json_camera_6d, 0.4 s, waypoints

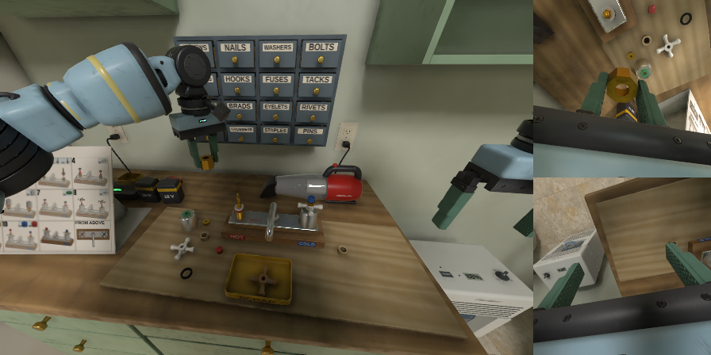R 340 72 278, 0 85 53, -99 -7 10, 110. L -159 -46 468, -1 84 54, -75 35 -56, 37. Base. Head 7 32. Camera 454, 0 -84 -54
{"right": {"position": [0.340, 0.072, 0.278], "rotation": [-0.121, 0.528, -0.840, -0.993, -0.066, 0.101], "gripper": 0.110}, "left": {"position": [-0.159, -0.046, 0.468], "rotation": [0.665, 0.405, -0.628, -0.747, 0.353, -0.564], "gripper": 0.037}, "base": [0.000, 0.000, 0.000], "head": [0.125, 0.567]}

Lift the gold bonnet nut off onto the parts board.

{"right": {"position": [0.340, 0.072, 0.278], "rotation": [-0.121, 0.528, -0.840, -0.993, -0.065, 0.102], "gripper": 0.110}, "left": {"position": [-0.263, 0.025, 0.549], "rotation": [0.233, 0.525, -0.818, -0.972, 0.117, -0.202], "gripper": 0.001}, "base": [0.000, 0.000, 0.000], "head": [0.126, 0.566]}
